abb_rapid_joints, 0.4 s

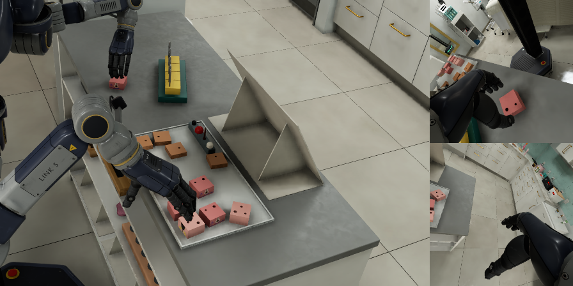R joints 71 90 -47 96 79 -98 20, 468 -362 362, 0 0 -100, 100 0 0, 96, tips 15 -12 123, 21 106 124, 4 106 125, -13 107 122, -28 104 102. L joints 90 72 -78 48 93 -115 -137, 260 577 68, 0 0 -100, 15 99 -1, 66, tips 15 -6 124, 21 -87 126, 4 -88 125, -12 -88 122, -28 -90 109. Torso joints 612. Base. Camera 505 -1142 1151, 6 78 -63, 100 0 9
T_ROB_R: MoveAbsJ [71.0,89.9,-47.4,96.3,79.4,-98.2,20.2], vmax, fine, tool0;
T_ROB_R: g_MoveTo 96.0;
T_ROB_R: Set_thumb [14.9,-12.0,123.1];
T_ROB_R: Set_index [21.1,105.6,124.2];
T_ROB_R: Set_middle [3.9,106.3,125.3];
T_ROB_R: Set_ring [-12.5,106.7,121.6];
T_ROB_R: Set_little [-28.1,104.4,102.2];
T_ROB_L: MoveAbsJ [90.0,72.1,-78.1,47.8,93.2,-115.3,-137.5], vmax, fine, tool0;
T_ROB_L: g_MoveTo 66.2;
T_ROB_L: Set_thumb [15.1,-6.3,124.4];
T_ROB_L: Set_index [20.7,-87.4,125.5];
T_ROB_L: Set_middle [4.1,-87.7,125.0];
T_ROB_L: Set_ring [-12.4,-88.1,121.6];
T_ROB_L: Set_little [-27.9,-89.9,108.7];
Set_torso [612.3];
Set_base [0.0,0.0,0.0];

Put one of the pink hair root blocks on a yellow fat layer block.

T_ROB_R: MoveAbsJ [71.1,89.7,-47.5,96.4,79.3,-98.1,20.2], vmax, fine, tool0;
T_ROB_L: MoveAbsJ [90.7,71.5,-83.2,47.5,95.7,-110.7,-137.7], vmax, fine, tool0;
T_ROB_L: g_MoveTo 66.6;
T_ROB_L: Set_thumb [15.3,-5.9,124.3];
T_ROB_L: Set_index [20.7,-87.4,125.6];
T_ROB_L: Set_ring [-12.5,-88.0,121.6];
T_ROB_L: Set_little [-27.8,-89.8,108.8];
Set_torso [613.7];
Set_base [-0.2,0.0,0.0];
